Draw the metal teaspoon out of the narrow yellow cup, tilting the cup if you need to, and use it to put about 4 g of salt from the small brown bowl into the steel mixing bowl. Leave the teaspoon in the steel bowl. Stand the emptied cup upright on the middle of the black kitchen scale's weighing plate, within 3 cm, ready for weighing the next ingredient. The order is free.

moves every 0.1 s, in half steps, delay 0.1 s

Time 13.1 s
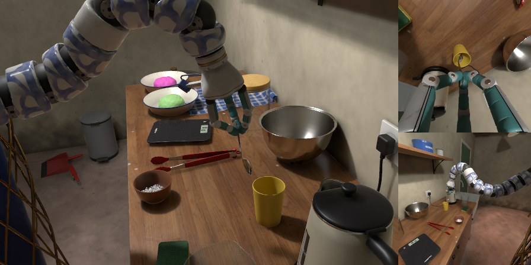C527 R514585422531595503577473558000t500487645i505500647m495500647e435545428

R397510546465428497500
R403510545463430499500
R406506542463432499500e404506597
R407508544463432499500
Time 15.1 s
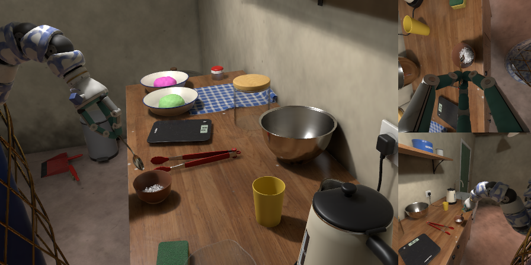C527 R438600454546586478422550537000t500487645i505500647m495500647e353576470

hold
hold
hold
hold
hold
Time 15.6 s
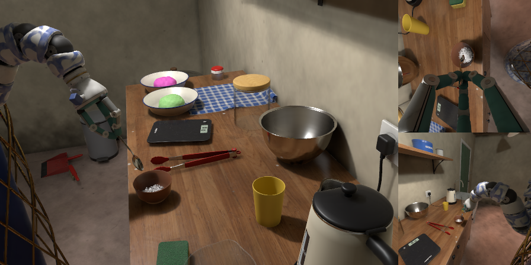C527 R438600454545586478422550537000t500487645i505500647m495500647e353576470

R502502502
hold
hold
hold
R500512502
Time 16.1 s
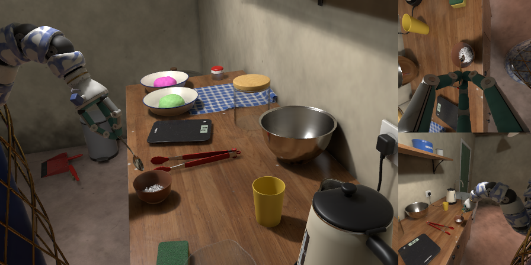C527 R439600454545586478422550537000t500487645i505500647m495500647e353576470

R500526502502502500500
R503546504e488524482
R505558505502504500500e488532478
R505564507504502499500e489538472
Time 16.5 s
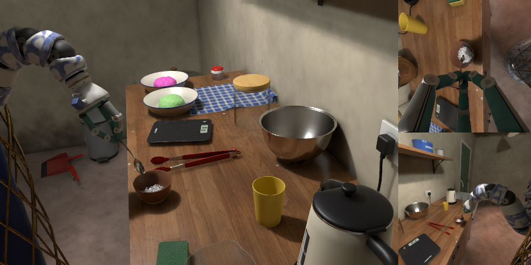C527 R439604454545587479422550538000t500487645i505500647m495500647e352578469

R507562507504502497500e487534474
R505556505
R502548502501502496500
R502540500499502494500
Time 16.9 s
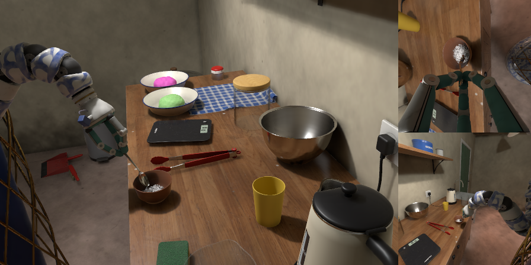C527 R440616455545587479423550540000t500487645i505500647m495500647e349585464

R502534500496500491500e479534475
R502530500491500483500e473550462
R502530500487500474500
R500528502484500470500
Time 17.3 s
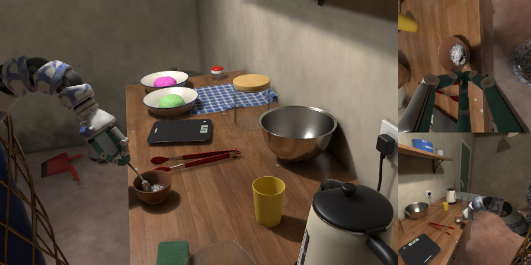C527 R441622455551583476427556539000t500487645i505500647m495500647e345592459

R500526500484500468500e453558454
R500526500486498470500e459554453
R500524502486498470500
R500524500487498472500
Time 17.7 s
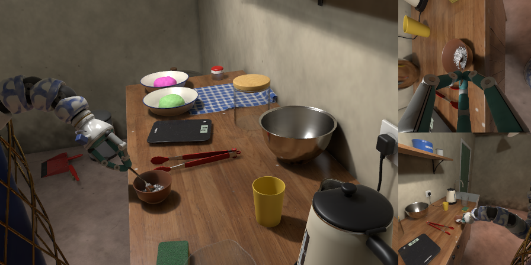C527 R441626455565569469439572533000t500487645i505500647m495500647e338602451

R500522502486498470500
R502520498487500472500
R504516497487500474500
R506506499490500480500
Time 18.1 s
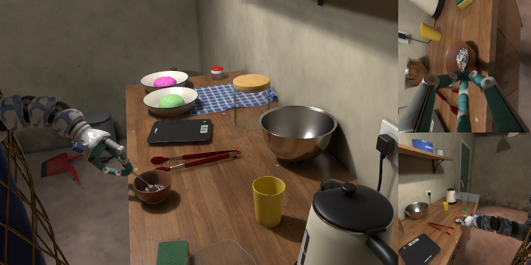C527 R441630455576554464453584527000t500487645i505500647m495500647e334609445

R506494499493500485500
R506486499
R504482499
R502478502497500496500
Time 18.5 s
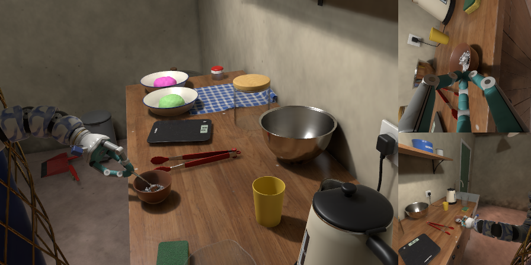C527 R442629454580546462460589523000t500487645i505500647m495500647e333611443

R498476502496500491500
R496478503493500485500
R495482505490500480500
R493488505485500472500
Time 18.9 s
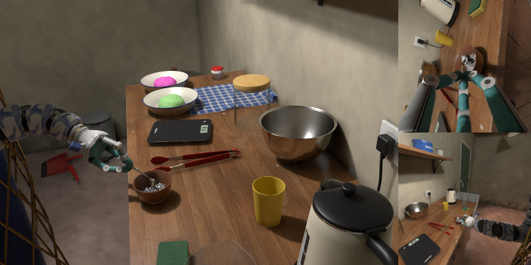C527 R442625454583541461465591521000t500487645i505500647m495500647e333612442

R491494506482500467500
R491498506481500465500
R495496505483498463500
R496498503483498465500
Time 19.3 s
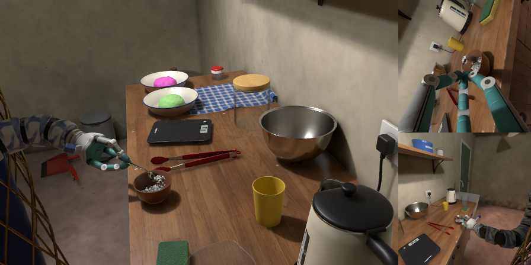C527 R441623455588523458481597513000t500487645i505500647m495500647e333617437

R498498500483500465500
R498498500484500470500
R500498502487500476500
hold
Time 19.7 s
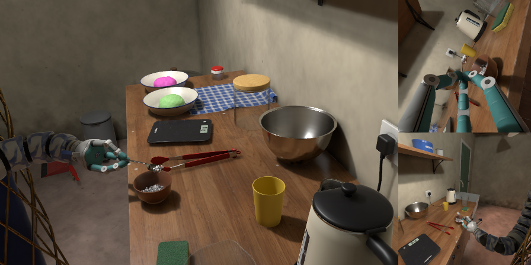C527 R440622455591499458502600503000t500487645i505500647m495500647e337623432

hold
hold
hold
hold
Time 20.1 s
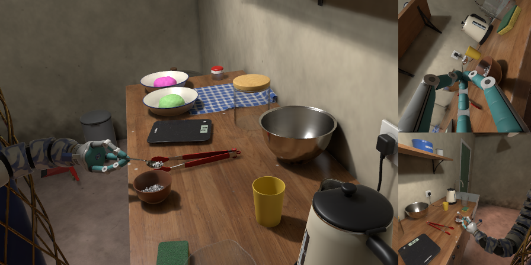C527 R440621455590493458508600500000t500487645i505500647m495500647e338624432

hold
R500500502
hold
hold
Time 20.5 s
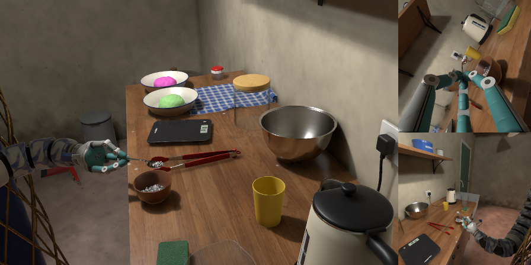C527 R440621455590493458508600500000t500487645i505500647m495500647e338624432

hold
hold
hold
hold
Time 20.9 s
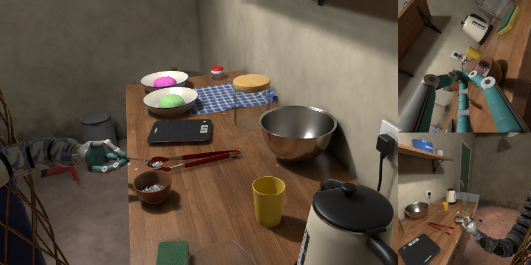C527 R440621455590493458508600500000t500487645i505500647m495500647e338624432

hold
hold
hold
hold
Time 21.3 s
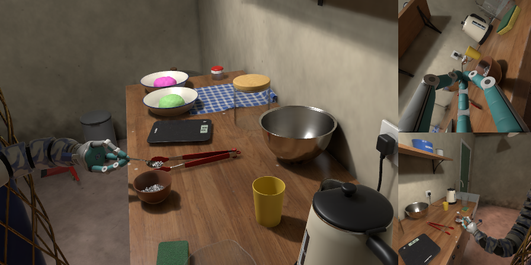C527 R440621455590493458508600500000t500487645i505500647m495500647e338624432

hold
hold
hold
R498498500501500504500
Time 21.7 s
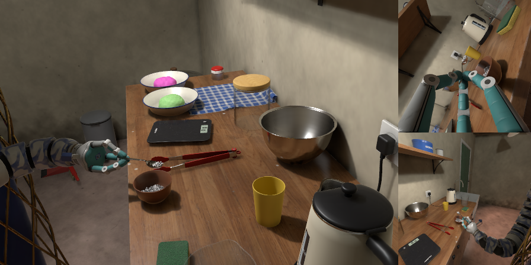C527 R440621455590493458508600500000t500487645i505500647m495500647e338624432

R498496502504500509500
R498494502510500519500
R496492503515500526500
R496490503518500531500
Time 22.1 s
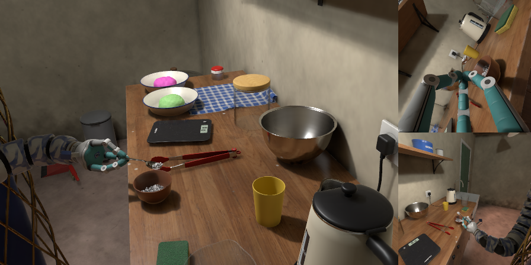C527 R440621455591501458501600504000t500487645i505500647m495500647e335622433

R497488505518500533500
R500488502517500534500
R502486500518500533500
R504486499516500532500
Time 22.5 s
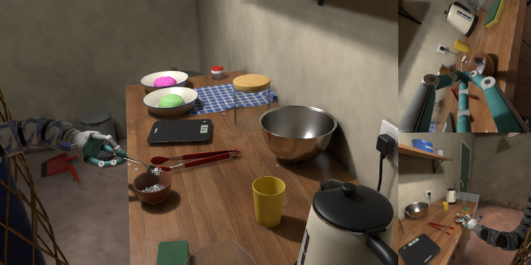C527 R439620456588524459480597514000t500487645i505500647m495500647e332615439

R508484499516500532500
R508486499514500530500e502454544
R507484497515500528500
R506490499512500522500
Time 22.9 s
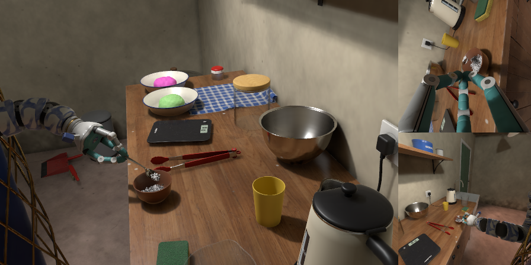C527 R440618455582542462464591522000t500487645i505500647m495500647e332609444

R504492499507500515500
hold
R502498500501500504500
hold
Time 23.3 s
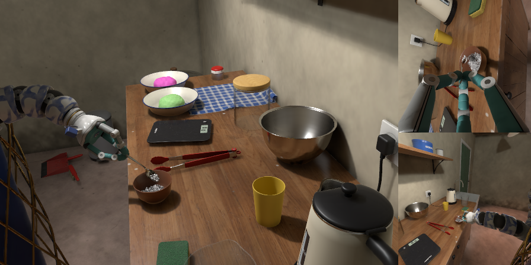C527 R441617455577553465455585527000t500487645i505500647m495500647e333604449

R500500500
hold
hold
hold
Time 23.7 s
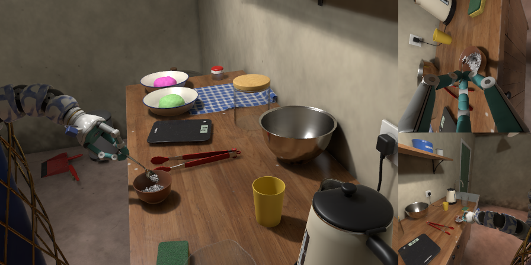C527 R441617455577553465454585527000t500487645i505500647m495500647e333604449

hold
hold
hold
hold
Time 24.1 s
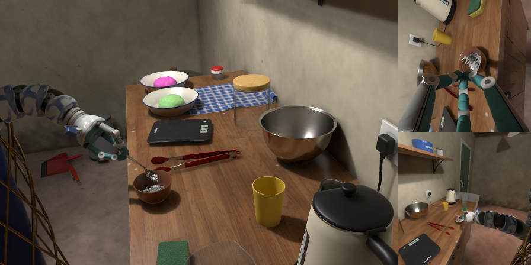C527 R441617455577553465454585527000t500487645i505500647m495500647e333604449

hold
hold
hold
hold
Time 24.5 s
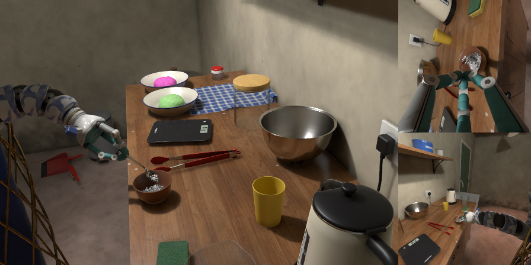C527 R441617455577553465454585527000t500487645i505500647m495500647e333604449

hold
hold
hold
hold
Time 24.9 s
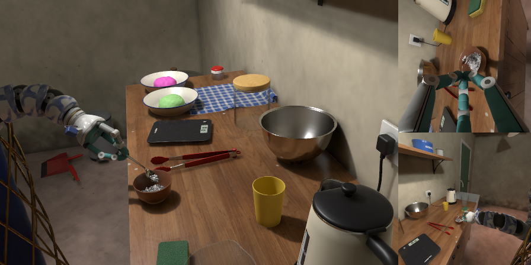C527 R441617455577553465454585527000t500487645i505500647m495500647e333604449

R500502500500500498500
R500504500497500496500
R498506502496500491500
R496506503493500485500
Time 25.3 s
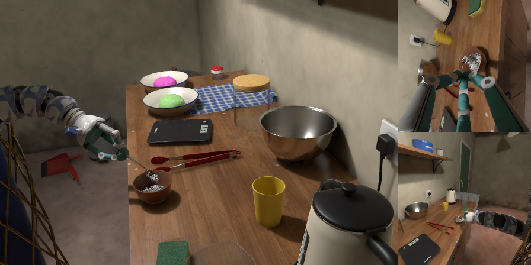C527 R441617455578552464455585526000t500487645i505500647m495500647e333605448

R494510503490500480500
R494512503487500474500
R495514505484500470500
R497514507483500466500
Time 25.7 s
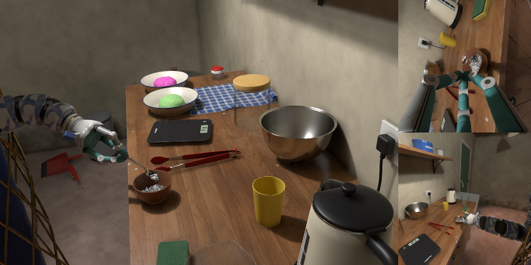C527 R440619455583539461467592521000t500487645i505500647m495500647e331611443

R497512505483500466500
R501514504483498466500
R504508501483498466500
R513504502484498468500
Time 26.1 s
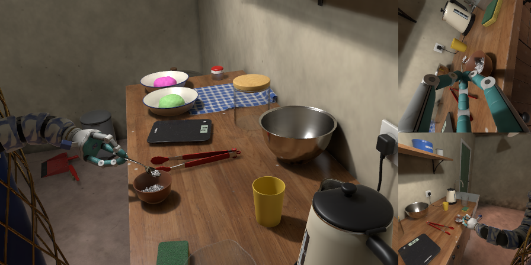C527 R440620456589517459486598512000t500487645i505500647m495500647e333619436

R521498502487496474500
R532492506490494480500
R542482508493490485500
R551474513496488489500
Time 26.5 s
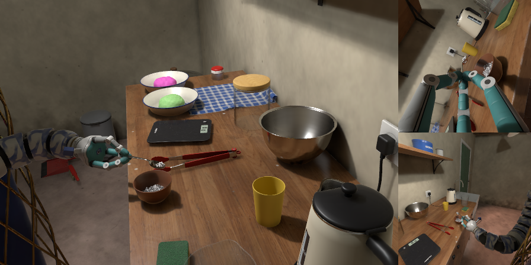C527 R443620456592501460501600505000t500487645i505500647m495500647e337622433

R560468515497486494500
R567466518500484498500
R571468519500484500500
R577472520500484500500
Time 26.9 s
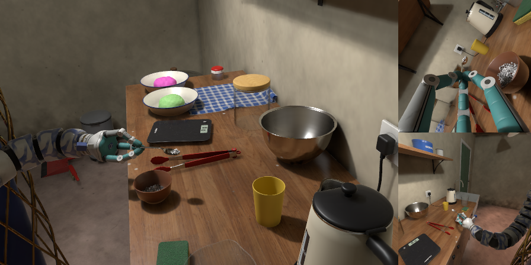C527 R454614459594496467505600503000t500487645i505500647m495500647e346621432

R582476523500482500500
R588482524500482500500
R590490526500482500500
R595494527500482500500
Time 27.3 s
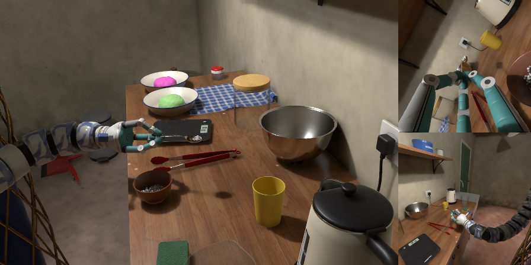C527 R467610463597496475505600504000t500487645i505500647m495500647e353620432

R599496528500480500500
R599496528500480500500
R599500528500480502500
R599498528500482502500
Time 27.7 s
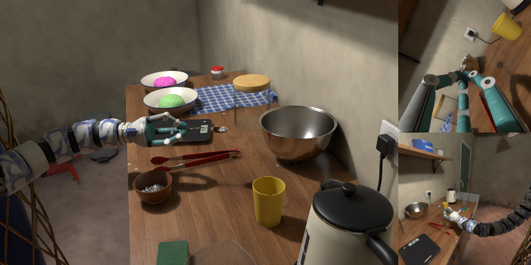C527 R484609469599495485506600504000t500487645i505500647m495500647e366618434

R599496528500482502500
R599498528498482502500
R599500528500482502500
R599496528500482500500
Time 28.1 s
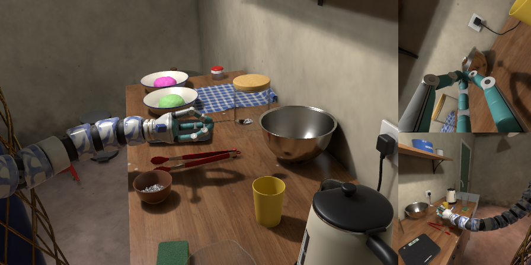C527 R503608475600495496505600504000t500487645i505500647m495500647e383613436

R593498527500482502500
R582500525500482502500
R571500521500486502500
R558500517500488502500
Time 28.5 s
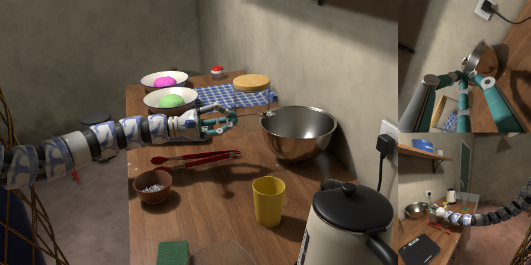C527 R519608480600495506505600505000t500487645i505500647m495500647e396608438

R541502513498492502500
R526498509498494502500
R514498508
hold
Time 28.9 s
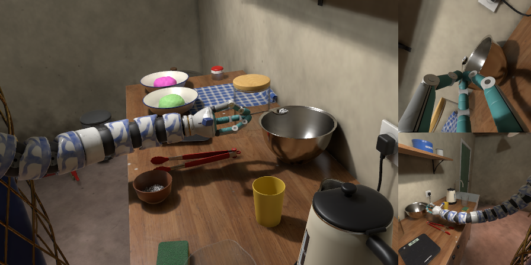C527 R527608482599496510504600505000t500487645i505500647m495500647e401605439

hold
hold
hold
hold
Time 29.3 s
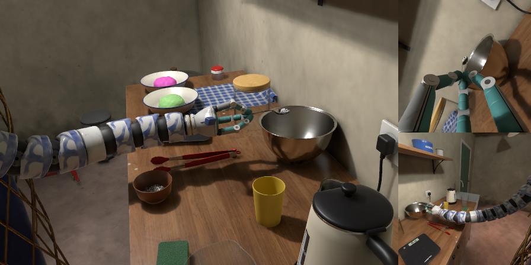C527 R527608482599496511503600505000t500487645i505500647m495500647e401605439

hold
R496498503
R496496503500500498500
hold
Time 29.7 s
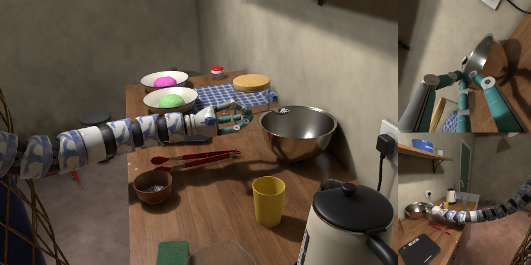C527 R527608482599496511503600505000t500487645i505500647m495500647e401605439

hold
hold
R500500500501500504500
R502500500500500508500
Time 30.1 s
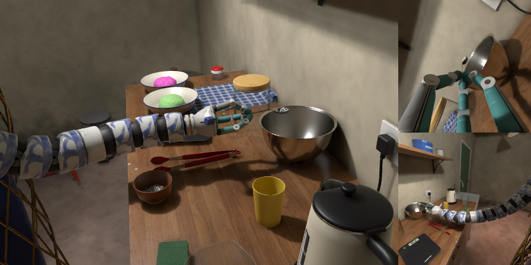C527 R527608482599496511504600505000t500487645i505500647m495500647e401605439

R508498500499500516500
R514494499499500525500
R518492501498500531500
R518496501496500533500
